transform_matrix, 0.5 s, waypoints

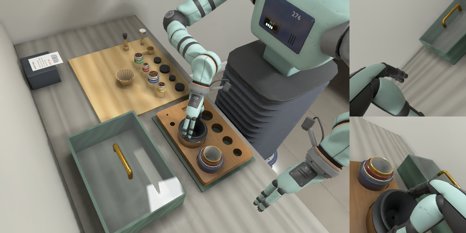R 460 66 854, -3 12 -99, 87 49 3, 75, tips 14 -3 105, 20 87 105, 5 83 106. L 480 382 1000, 0 0 -100, -100 0 0, 81, tips 13 10 103, 18 -89 104, 3 -89 105. Base. Camera 815 417 1529, -37 -49 -79, -85 53 8
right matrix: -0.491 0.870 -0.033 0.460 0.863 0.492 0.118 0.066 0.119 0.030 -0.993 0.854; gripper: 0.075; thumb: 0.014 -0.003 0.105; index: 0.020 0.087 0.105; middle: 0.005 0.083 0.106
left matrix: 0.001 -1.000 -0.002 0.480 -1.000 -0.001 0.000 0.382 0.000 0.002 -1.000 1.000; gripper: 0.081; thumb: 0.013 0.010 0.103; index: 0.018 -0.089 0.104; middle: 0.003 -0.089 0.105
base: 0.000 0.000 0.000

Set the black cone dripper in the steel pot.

right matrix: -0.491 0.870 -0.032 0.462 0.863 0.492 0.118 0.068 0.118 0.030 -0.993 0.849; gripper: 0.060; thumb: 0.015 0.038 0.100; index: 0.016 0.062 0.109; middle: 0.007 0.065 0.105
left matrix: 0.001 -1.000 -0.001 0.480 -1.000 -0.001 0.001 0.382 -0.001 0.001 -1.000 1.000
